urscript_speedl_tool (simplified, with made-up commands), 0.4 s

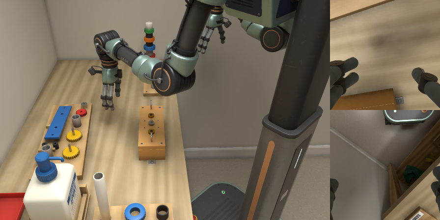R 220 563 1269, 0 100 0, -73 0 -68, 126, tips 0 -75 146, 12 74 147, -12 74 147. L -191 655 959, 0 100 -2, 22 2 98, 74, tips 0 47 146, 12 -45 147, -12 -45 146. Base. Camera 751, 1 59 81, 100 -1 0

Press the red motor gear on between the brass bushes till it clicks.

right: speedl(in_tool([0.000, 0.000, 0.000, 0.00, 0.00, 0.00]), a=5)
right: rq_move(0)
right: set_thumb([0.000, 0.000, 0.000])
right: set_index([0.000, 0.000, 0.000])
right: set_middle([0.000, 0.000, 0.000])
left: speedl(in_tool([0.115, 0.084, 0.009, -0.02, -0.01, -0.69]), a=5)
left: rq_move(101)
left: set_thumb([0.000, 0.000, 0.000])
left: set_index([0.000, 0.000, 0.000])
left: set_middle([0.000, 0.000, 0.000])
set_base([0.000, 0.000, 0.000])
